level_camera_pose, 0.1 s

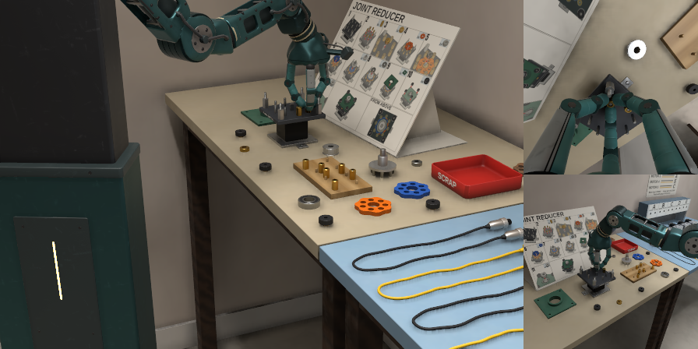R 90 533 1731, 0 100 1, -83 1 -55, 9, tips 0 -12 152, 10 6 153, -12 7 153. Base. Camera 1477, -1 38 93, 100 3 0
R523633683500600501417501445009t500500500i500500500m500500500 B500500500

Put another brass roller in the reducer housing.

R523633683500600501417501445000t500501500i499499500m501499500
